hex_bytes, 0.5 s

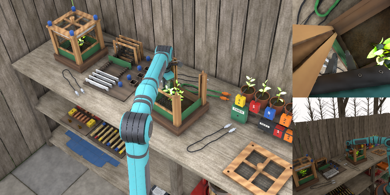R -6 1345 1499, 0 100 0, 47 0 -88, 24. Base. Camera 2298, -6 69 73, 100 9 0

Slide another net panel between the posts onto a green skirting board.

8078026E2800800800D26800800800
